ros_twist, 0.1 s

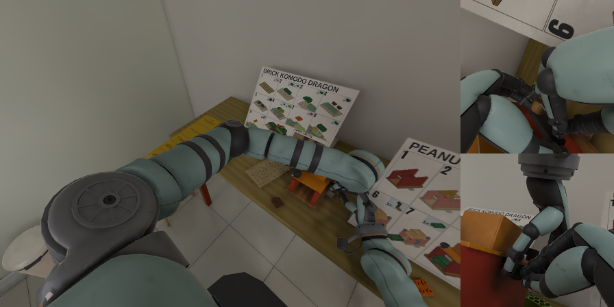R 540 42 856, 47 76 -45, 63 7 77, 0, tips 11 34 104, 19 40 105, 4 41 105. L 563 56 858, 4 27 -96, -98 18 1, 57, tips 13 -4 105, 18 -74 105, 4 -72 106. Base. Head 43 41. Camera 123 57 1363, 46 51 -73, 68 -73 -9

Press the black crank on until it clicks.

right_twist: {linear: {x: 0.000, y: 0.000, z: 0.000}, angular: {x: 0.00, y: 0.00, z: 0.00}}
right_gripper: {position: 0.000}
right_thumb: {thumb_x: 0.000, thumb_y: 0.000, thumb_z: 0.000}
right_index: {index_x: 0.000, index_y: 0.000, index_z: 0.000}
right_middle: {middle_x: 0.000, middle_y: 0.000, middle_z: 0.000}
left_twist: {linear: {x: 0.000, y: 0.000, z: 0.000}, angular: {x: 0.00, y: 0.00, z: 0.00}}
left_gripper: {position: 0.061}
left_thumb: {thumb_x: 0.000, thumb_y: 0.012, thumb_z: 0.000}
left_index: {index_x: 0.000, index_y: -0.010, index_z: 0.000}
left_middle: {middle_x: 0.000, middle_y: -0.014, middle_z: 0.000}
cmd_vel: {linear: {x: 0.000, y: 0.000}, angular: {z: 0.00}}
head: {pan: 0.00, tilt: 0.00}
